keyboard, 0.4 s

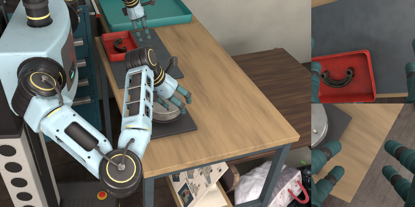R 78 685 814, 48 85 23, 72 -24 -65, 50, tips 19 -33 131, 19 33 131, -19 33 131, -19 -33 131. L -40 713 1344, 31 93 22, 11 20 -97, 112, tips 18 66 131, 19 -66 131, -19 -66 131, -19 66 131. Base. Camera 887, 1 65 76, 100 -2 0

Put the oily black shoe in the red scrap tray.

L> d24 r15 s20 i3 e3 l4
